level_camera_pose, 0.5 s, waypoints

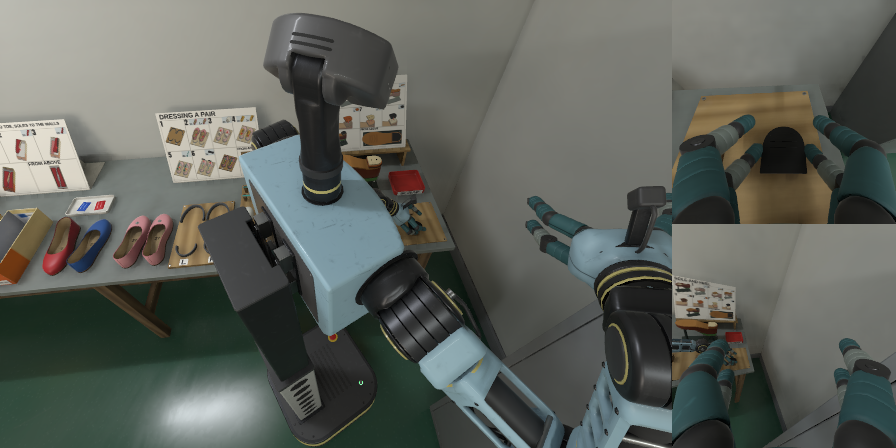R 333 298 251, 39 29 87, 90 -34 -29, 112, tips 19 -66 131, 19 66 131, -19 66 131, -19 -66 131. L 315 919 737, 78 62 3, 4 0 -100, 59, tips 19 38 131, 19 -38 131, -19 -31 133, -19 30 133. Base. Camera 975, 0 78 62, 100 0 0
R583575313539529587590466471112t500500500i500500500m500500500r500500500 L579730434578562503504500400059t500500500i500500500m500500500r500500500 B500500500

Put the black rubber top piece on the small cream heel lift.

L561699465579562506508500400059m500507499r500494499
